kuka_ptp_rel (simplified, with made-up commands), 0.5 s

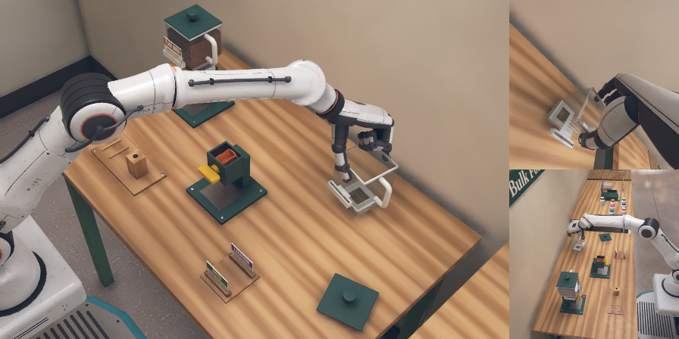R joints 19 42 62 -32 41 -17, 819 -327 141, -5 -42 -90, 99 -13 0, 62, tips 22 11 177, 21 126 178, 9 63 91, -14 58 81, -31 58 74. Torso joints 382. Base. Camera 14 -847 1169, 44 49 -75, 76 -65 1

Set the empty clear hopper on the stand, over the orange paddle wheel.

PTP_REL {A1 -1.82, A2 -10.08, A3 8.51, A4 -0.18, A5 1.90, A6 -0.78}
GRIP(47.6)
SET_middle({middle_x 0.0, middle_y 0.8, middle_z -1.5})
SET_ring({ring_x -0.4, ring_y 3.0, ring_z -1.8})
SET_little({little_x -0.5, little_y 0.9, little_z -1.6})
